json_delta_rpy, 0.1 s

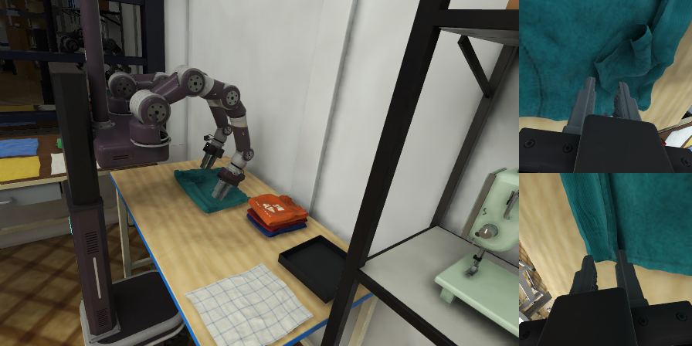R 346 -159 59, -54 0 -84, 84 0 -54, 26. L 423 130 64, -45 0 -89, -89 -4 45, 26. Base. Camera -218 -1180 711, 55 73 -41, 82 -56 11

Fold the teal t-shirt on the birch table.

{"right": {"position": {"x": 4.0, "y": 0.3, "z": 5.3}, "rotation": {"roll": 0.3, "pitch": -1.6, "yaw": 0.0}}, "left": {"position": {"x": 4.0, "y": -0.3, "z": 5.3}, "rotation": {"roll": -0.2, "pitch": -1.3, "yaw": 0.0}}}
